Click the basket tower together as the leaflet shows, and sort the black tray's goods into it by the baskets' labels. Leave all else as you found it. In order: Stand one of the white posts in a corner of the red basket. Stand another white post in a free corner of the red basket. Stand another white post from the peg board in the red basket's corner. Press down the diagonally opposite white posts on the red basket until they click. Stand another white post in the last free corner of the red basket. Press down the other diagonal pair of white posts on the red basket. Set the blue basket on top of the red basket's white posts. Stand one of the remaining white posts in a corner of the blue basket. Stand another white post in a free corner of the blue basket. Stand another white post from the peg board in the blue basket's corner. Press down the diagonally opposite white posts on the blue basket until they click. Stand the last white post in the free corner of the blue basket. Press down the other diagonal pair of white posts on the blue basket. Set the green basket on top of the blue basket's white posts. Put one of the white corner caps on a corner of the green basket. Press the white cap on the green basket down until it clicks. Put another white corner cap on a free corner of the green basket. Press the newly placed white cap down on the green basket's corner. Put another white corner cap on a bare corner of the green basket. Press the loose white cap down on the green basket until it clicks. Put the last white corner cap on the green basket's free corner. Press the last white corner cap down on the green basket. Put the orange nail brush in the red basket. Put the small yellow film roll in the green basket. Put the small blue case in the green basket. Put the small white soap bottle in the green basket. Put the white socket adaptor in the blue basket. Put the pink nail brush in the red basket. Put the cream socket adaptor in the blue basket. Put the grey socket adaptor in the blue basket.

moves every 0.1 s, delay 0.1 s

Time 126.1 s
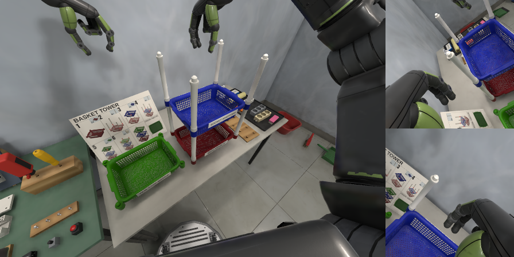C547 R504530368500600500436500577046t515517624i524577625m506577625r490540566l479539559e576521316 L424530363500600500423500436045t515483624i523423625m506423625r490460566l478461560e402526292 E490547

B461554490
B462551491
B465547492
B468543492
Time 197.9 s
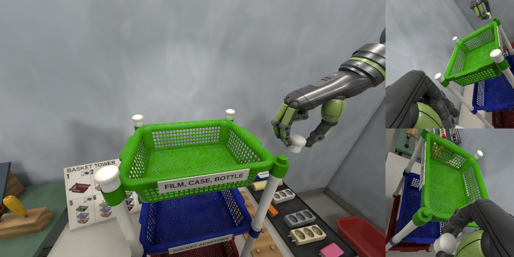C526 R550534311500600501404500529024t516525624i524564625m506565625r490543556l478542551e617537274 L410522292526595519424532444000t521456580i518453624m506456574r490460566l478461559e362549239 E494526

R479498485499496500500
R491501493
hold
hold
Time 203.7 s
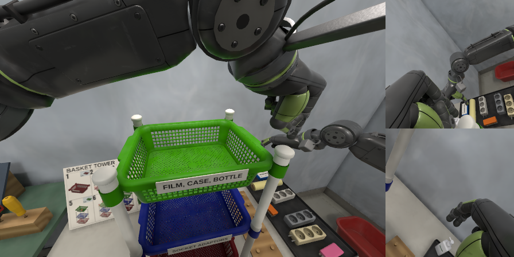C526 R577585357492598516457482589075t515502624i524592625m506592625r490541566l479539560e624556262 L540527303527595516418531452000t521456580i518453624m506456574r490460566l478461559e431507287 E494526

R499498499 L498499499
hold
hold
hold
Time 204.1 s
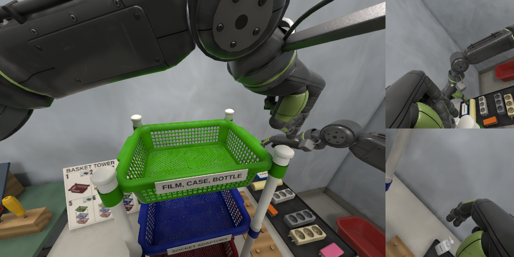C526 R577585357492598516457482589075t515502624i524592625m506592625r490541566l479539560e624556262 L539527303527595516418531452000t521456580i518453624m506456574r490460566l478461559e431508287 E494526

hold
L497504498
L496510497
L496510498
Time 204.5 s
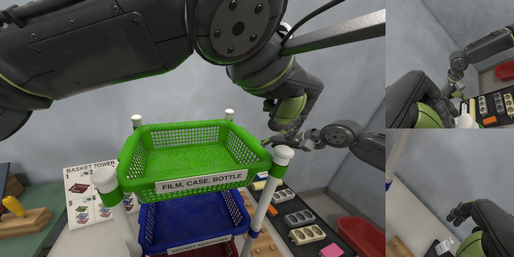C526 R577585357492598516457482589075t515502624i524592625m506592625r490541566l479539560e624556262 L539528303527595516418531452000t521456580i518453624m506456574r490460566l478461559e430508287 E494526

L497508499
L498508498
L498509497
L498512498i499500500e499500500
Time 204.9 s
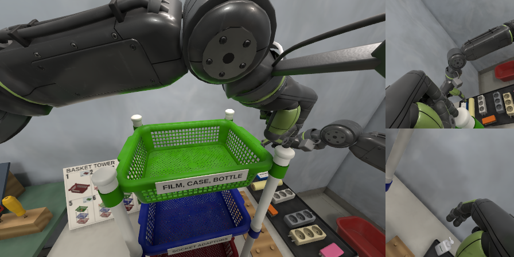C526 R577585357492598516457482589075t515502624i524592625m506592625r490541566l479539560e624556262 L538532302528595516419532452000t521456580i518452625m506456574r490460566l478461559e429509288 E494526

L498516498
L498519499i500503499
L498521500
L499521501i501506498
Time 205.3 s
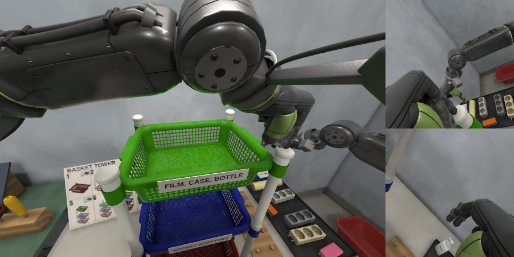C526 R577585358492598516457482589075t515502624i524592625m506592625r490541566l479539560e624556263 L538532302530594517419535452000t521456580i516446626m506456574r490460566l478461559e428509288 E494526

L500519502i501507498
L501507503i502512496
L502495504i502514496
L502485503i502512496
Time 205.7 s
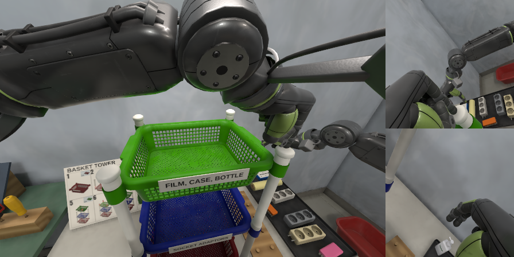C526 R577585358492598516457482589075t515502624i524592625m506592625r490541566l479539560e624556263 L538532303528594517419533452000t521456580i517450625m506456574r490460566l478461559e428509288 E494526

L498477499i501505498
L482477490i500498501
L466482483i499495502e474494489
L451491478500499500500
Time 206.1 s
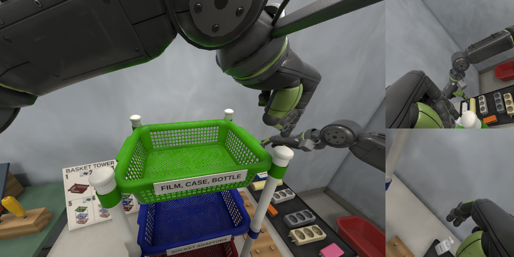C526 R577585357492598516457482589075t515502624i524592625m506592625r490541566l479539560e623556262 L534524300527595516418531451000t521456580i518455623m506456574r490460566l478461559e427507286 E494526

L443500476
L440506476500499500500
L440509476e447516480
R500499499 L440510475500499501500
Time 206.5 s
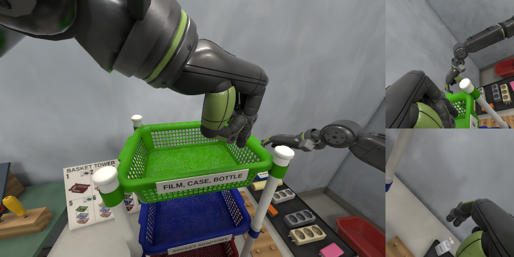C526 R577585357492598516457482589075t515502624i524592625m506592625r490541566l479539560e624556262 L510525291527595517419532450000t521456580i517453624m506456574r490460566l478461559e406510280 E494526

L439510474
L438511476499499501500
L438511478499499501500
L438512479499499501500e455539458
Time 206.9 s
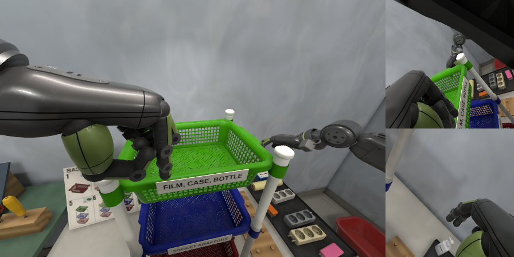C526 R577585357492598516457482589075t515502624i524592625m506592625r490541566l479539560e624556262 L483529281527595518420532449000t521456580i517453624m506456574r490460566l478461559e383521268 E494526

L438513480e460543451
L437513481499499501500e466547445
L437514483e474548439
L437515486e483546432
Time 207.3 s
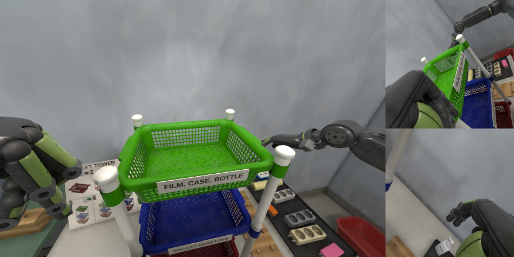C526 R577585357492598516457482589075t515502624i524592625m506592625r490541566l479539560e625556262 L456535274526595518421532447000t521456580i517452624m506456574r490460566l478461559e365541247 E494526

L437516488499500501500
L438517489499499500500
L437518490
L437519491500499501500
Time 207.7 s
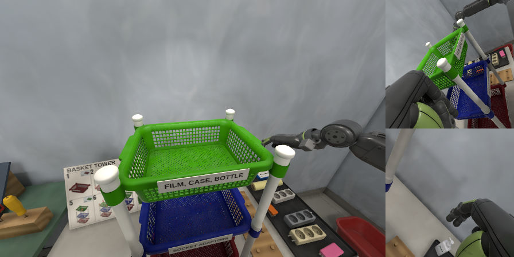C526 R577585357492598516457482589075t515502624i524592625m506592625r490541566l479539560e625556263 L428543269526595518422532446000t521456580i517452624m506456574r490460566l478461559e361559216 E494526

L438519492
L438518492e511515474
L439516492499499501500
L445514492
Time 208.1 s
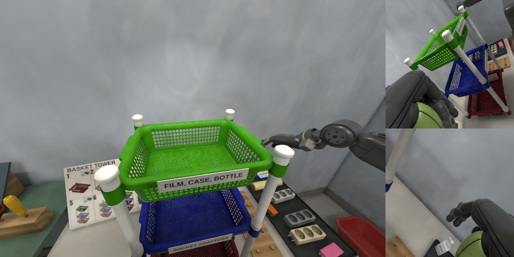C526 R577585358492598516457482589075t515502624i524592625m506592625r490541566l479539560e625556263 L401551266526595518422532446000t521456580i517452624m506456574r490460566l478461559e367568198 E494526

L455511492
L474505495500500501500
L492501499
hold
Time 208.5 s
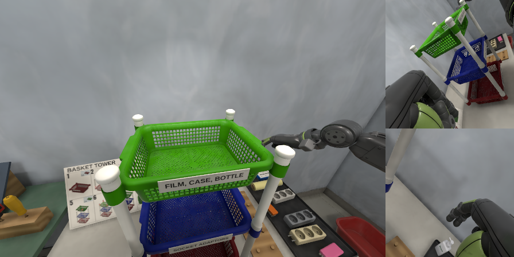C526 R577585358492598516457482589075t515502624i524592625m506592625r490541566l479539560e625556263 L385555263526595519423532445000t521456580i517452624m506456574r490460566l478461559e369569194 E494526

hold
hold
hold
L500500501
hold
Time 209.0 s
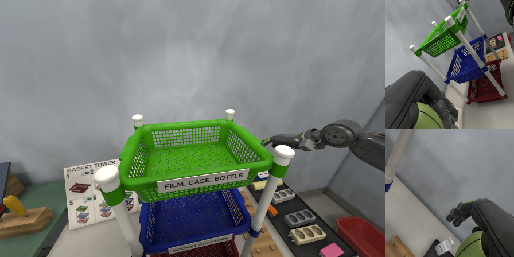C526 R577585357492598516457482589075t515502624i524592625m506592625r490541566l479539560e625556263 L385555263525595518422531445000t521456580i517452624m506456574r490460566l478461559e369569194 E494526

hold
hold
B500498502
L500499500 B498490507
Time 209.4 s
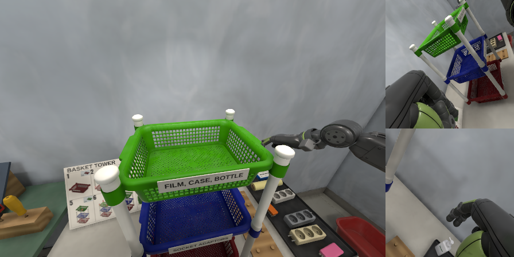C526 R577585357492598516457482589075t515502624i524592625m506592625r490541566l479539560e625556263 L385555263525595518422531445000t521456580i517452624m506456574r490460566l478461559e369569194 E494526

B496480514
B495470522
B494461529
B493453534
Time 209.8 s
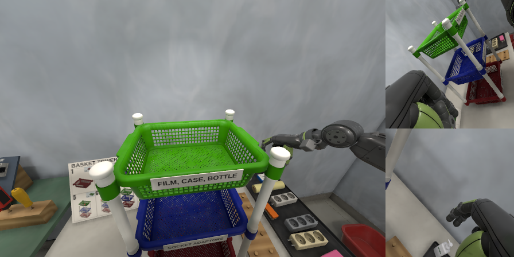C526 R579584358492598516457482589075t515502624i524592625m506592625r490541566l479539560e625556261 L386556264525595518423531445000t521456580i517452624m506456574r490460566l478461559e368569196 E494526

B492447538
B492443542
B492440544
B492440544
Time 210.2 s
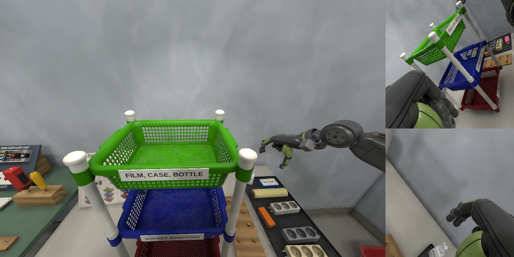C526 R578585358492598516457482589075t515502624i524592625m506592625r490541566l479539560e622556261 L386555264525595518422531445000t521456580i517452624m506456574r490460566l478461559e365569197 E494526

B491441543
B492444542
B493448538
B493455533
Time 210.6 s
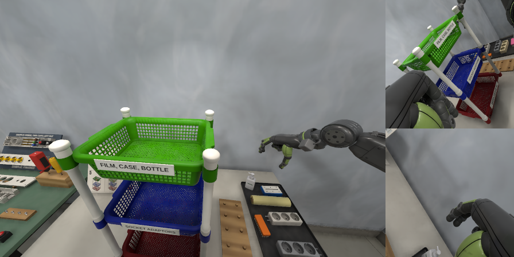C526 R577585358492598516457482589075t515502624i524592625m506592625r490541566l479539560e622556262 L385555264525595518422531445000t521456580i517452624m506456574r490460566l478461559e365569197 E494526

B494463528
B495472521
B497481513
B499492506
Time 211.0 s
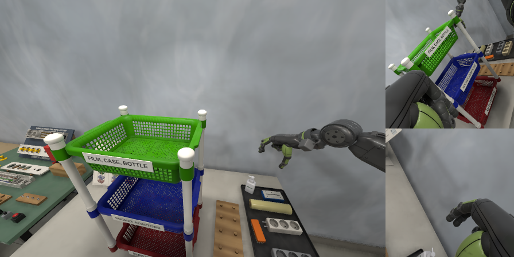C526 R577585358492598516457482589075t515502624i524592625m506592625r490541566l479539560e622556263 L385555263525595518422531445000t521456580i517452624m506456574r490460566l478461559e366569195 E494526

hold
hold
hold
hold
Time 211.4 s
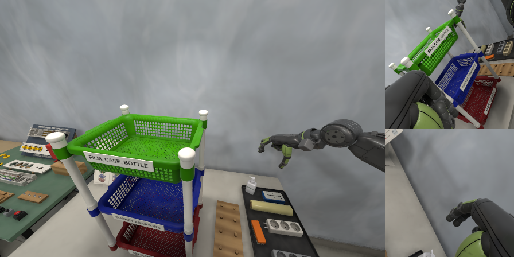C526 R577584357492598516457482589075t515502624i524592625m506592625r490541566l479539560e625556263 L385556263525595518423531445000t521456580i517452624m506456574r490460566l478461559e370569194 E494526

hold
hold
hold
hold
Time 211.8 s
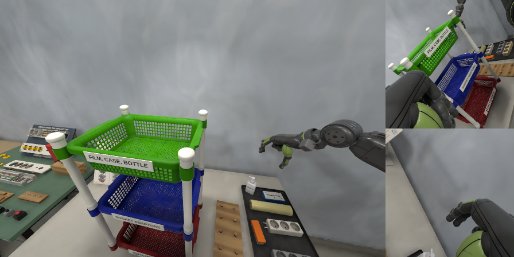C526 R577585358492598516457482589075t515502624i524592625m506592625r490541566l479539560e625556263 L385555264525595518422531445000t521456580i517452624m506456574r490460566l478461559e369569194 E494526

hold
E496505
E481525
E461553
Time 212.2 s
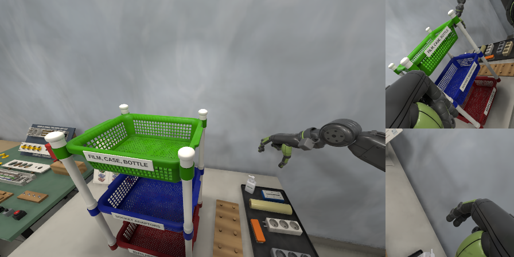C527 R576584358492598516456482588075t515502624i524592625m506592625r490541566l479539560e625556264 L385555262525595518423531444000t521456580i517452624m506456574r490460566l478461559e369569193 E493527

E445575
E444578
E458558
hold
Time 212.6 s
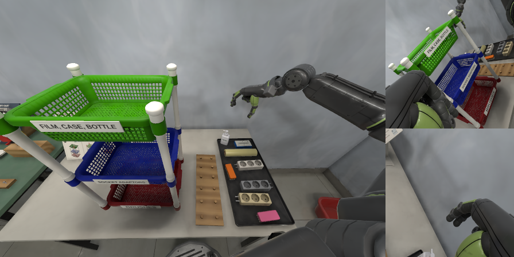C544 R546579375489598514438482577075t515502624i524592625m506592625r490541566l479539560e614550294 L381549240520595523437531429000t521456580i517452624m506456574r490460566l478461559e380563169 E481544

hold
hold
hold
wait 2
R501515494500494500500t500502500i500498500m500498500
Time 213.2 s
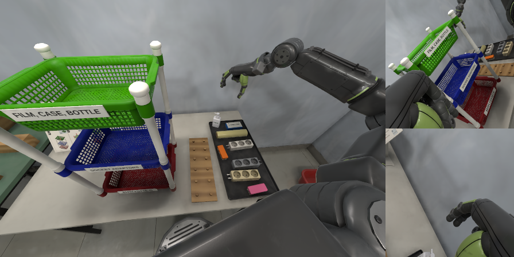C548 R538577379488598513434482573075t515502624i524592625m506592625r490541566l479539560e610549301 L380548234519595524441531425000t521456580i517452624m506456574r490460566l478461559e384562163 E478548

R502533488500487499500t500505500i500497500l500500499
R503544484499482499500t500501500i500499500m500499500l500501500
R503549481499480499500t500501500m500499500
R503553480500479499500t500499500
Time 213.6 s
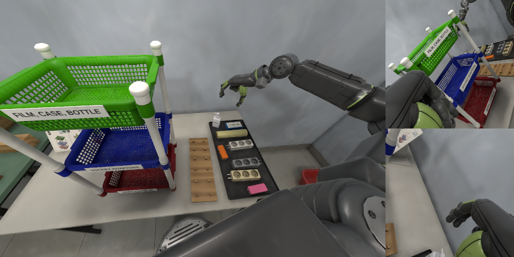C548 R539590374487599510422484561070t515505624i524589625m506590625r490541566l479539559e612551298 L380548234519595525441531425000t521456580i517452624m506456574r490460566l478461559e384562164 E478548

R503555480500478499500
R503555481500478499500l500499500
R503554481500477499500i500499500
R503554480499477499500
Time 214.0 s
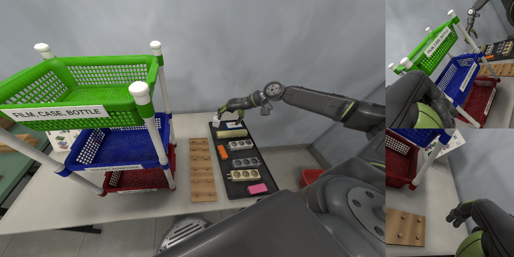C548 R540614365487599506407485533071t515504624i524590625m506590625r490541566l479539560e612555298 L380548234519595525441531425000t521456580i517452624m506456574r490460566l478461559e384562164 E478548

R502553479500478499500e490507516
R502553480500479498500
R502550482500479498500
R501546486500481499500
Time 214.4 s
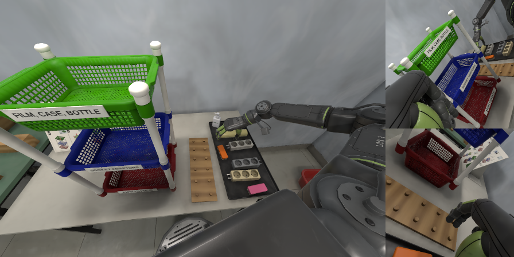C548 R541638356488599500401488501071t515504624i524589625m506589625r490541566l479539560e608558305 L380548234519595525441531425000t521456580i517452624m506456574r490460566l478461559e384562163 E478548

R501538492500485500500
R501522497500491500500
R500506499
hold
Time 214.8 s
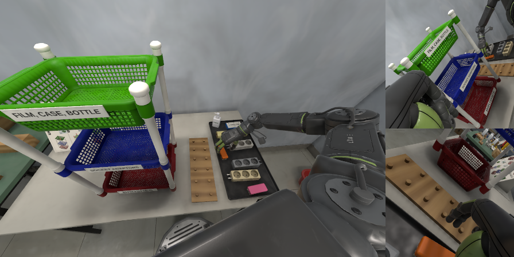C548 R542655351489599497403489479071t515504624i524589625m506589625r490541566l479539560e601565311 L380548234519595524441531425000t521456580i517452624m506456574r490460566l478461559e384562163 E478548

hold
hold
hold
R501500501
R501500502
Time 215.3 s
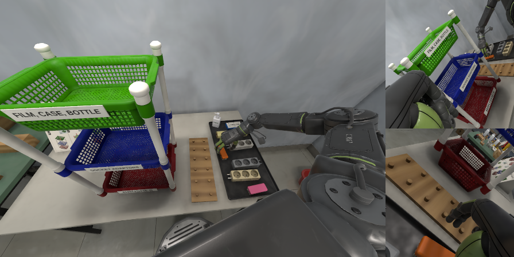C548 R542655351489599497403489478071t515504624i524589625m506589625r490541566l479539560e601565311 L380548234519595525441531425000t521456580i517452624m506456574r490460566l478461559e384562163 E478548

hold
hold
hold
hold
Re501505498
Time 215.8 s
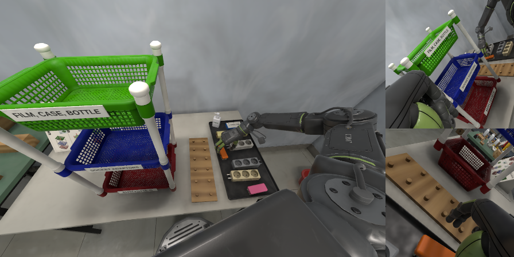C548 R542655352489599497403489478071t515504624i524589625m506589625r490541566l479539560e601566311 L380548234519595524441531425000t521456580i517452624m506456574r490460566l478461559e384562163 E478548

Re504509493
Re503511494
Re503511493
Re503511493
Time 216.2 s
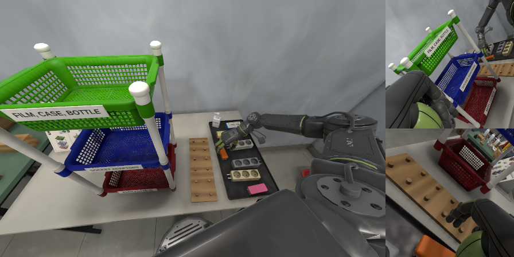C548 R542655352489599497403489478071t515504624i524589625m506589625r490541566l479539560e602569310 L380548234519595524441531425000t521456580i517452624m506456574r490460566l478461559e384562163 E478548

Re503512492
Re502511493
Re501510494
Re501511494
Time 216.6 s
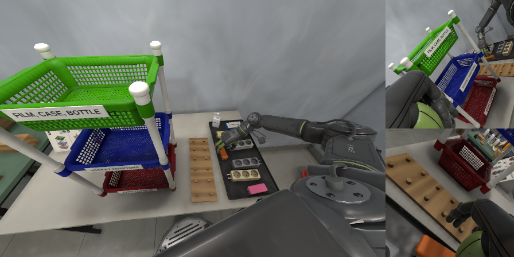C548 R542655352489599497403489478071t515504624i524589625m506589625r490541566l479539560e603574307 L380548234519595525441531425000t521456580i517452624m506456574r490460566l478461559e384562163 E478548

Re501512493
R500499500e500513493
Re500514491
Re499515492
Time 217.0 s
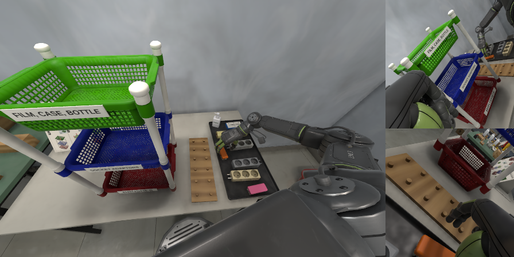C548 R542655352489599497403489478071t515504624i524589625m506589625r490541566l479539560e603579304 L380548234519595525441531425000t521456580i517452624m506456574r490460566l478461559e384562163 E478548

R500500500501500500500e499514492
Re497517492
R500499501e496518492
R501499501e495518492
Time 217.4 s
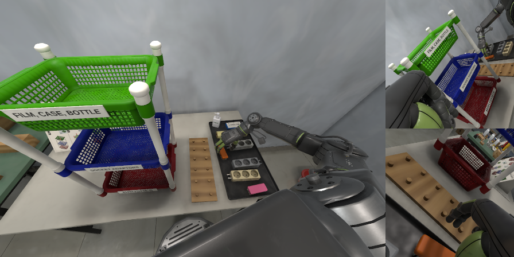C548 R542655352489599498403489478071t515504624i524589625m506589625r490541566l479539560e603586300 L380548234519595525441531425000t521456580i517452624m506456574r490460566l478461559e384562163 E478548

Re493520491
R501500500500500499500
hold
hold
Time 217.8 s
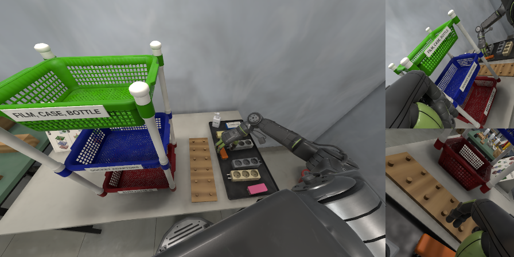C548 R542655352490599498403490478071t515504624i524589625m506589625r490541566l479539560e600593297 L380548234519595525441531425000t521456580i517452624m506456574r490460566l478461559e384562163 E478548

hold
R500514502t500505500i500495500m500495500
R500527504500501500500
R499528503t500505500i500495500m500495500
R500520502t500505500i500495500m500495500
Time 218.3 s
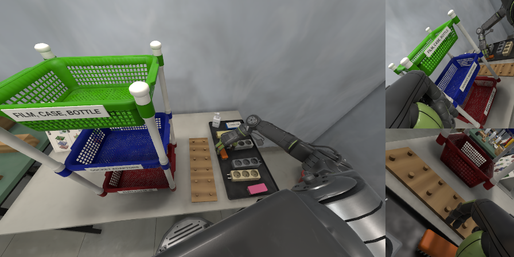C548 R542661353490599498403490479064t515507624i524586625m506586625r490541566l479539560e598596297 L380548234519595525441531425000t521456580i517452624m506456574r490460566l478461559e384562164 E478548

R500511500t500504500i500495500m500495500
Rt500504500i500495500m500495500
Rt500504500i500495500m500495500
R501499500t500504500i500495500m500495500
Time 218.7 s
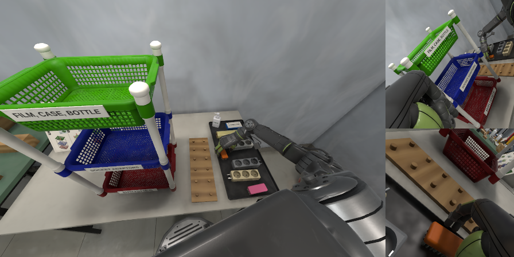C548 R542667353490599498403490479053t515512624i524580625m506580625r490541566l479539560e595599298 L380548234519595525441531425000t521456580i517452624m506456574r490460566l478461559e384562163 E478548

Rt500504500i500495500m500495500
Rt500504500i500495500m500495500
Rt500504500i500495500m500495500
Rt500504500i500495500m500495500
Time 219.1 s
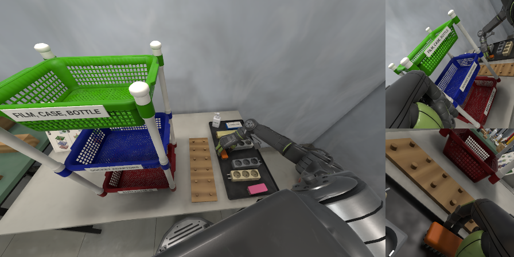C548 R542667353490599498403490479042t515517624i524574625m506574625r490541566l479539560e595599298 L380548234519595525441531425000t521456580i517452624m506456574r490460566l478461559e384562163 E478548

Rt500504500i500495500m500495500
Rt500504500i500495500m500495500
Rt500499500i500495500m500498500
Rt500504499i500499499m500498499
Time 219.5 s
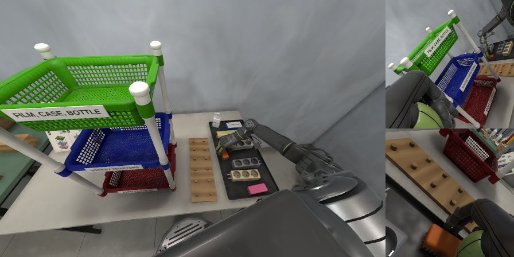C548 R542666353490599498403490479034t515520625i524568626m506569626r490541566l479539560e595599298 L380548234519595525441531425000t521456580i517452624m506456574r490460566l478461559e384562163 E478548

Rt501511498i499497499m500496498r500500498l500501498
Rt501517497i499496499m500494498r500500497l501500497
Ri499494499l501501497
R500498500t501515497i499492498m500493498r500500497l501501497
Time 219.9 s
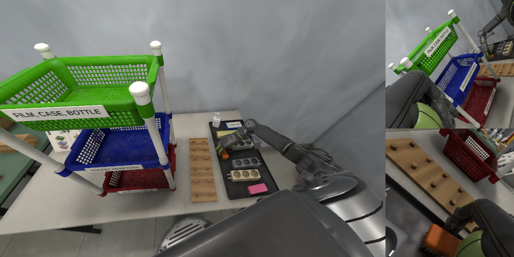C548 R542667353490599498403490479032t515521624i524568625m506568625r490541564l479539558e595599298 L380548234519595525441531425000t521456580i517452624m506456574r490460566l478461559e384562163 E478548

R500492500m499492497r500500497
R500484499500500501500l500500498
R497475497499501504500r500500497l500500498
R492468495499502508500
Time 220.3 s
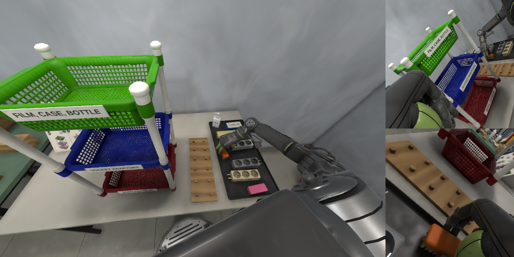C548 R542663353490599498403489479031t515521624i524568625m506568625r490541561l479540555e597598297 L380548234519595524441531425000t521456580i517452624m506456574r490460566l478461559e384562163 E478548

R478469490498502512500m500493498r500501497l500501498
R465475484498503514500
R456482480498503515500
R452486479498503516500t500515497r499501498l500501498
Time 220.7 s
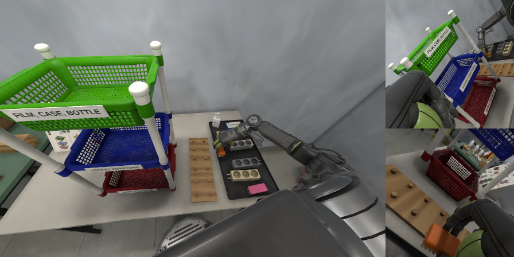C548 R531651349473596496405473483031t515521624i524568625m506568625r491541558l479541553e600596294 L380548234519595524441531425000t521456580i517452624m506456574r490460566l478461559e384562163 E478548

R452484479497504516500
R454481480497504516500
R455481481498504516500e489518489
R456484481498503515500e486519489
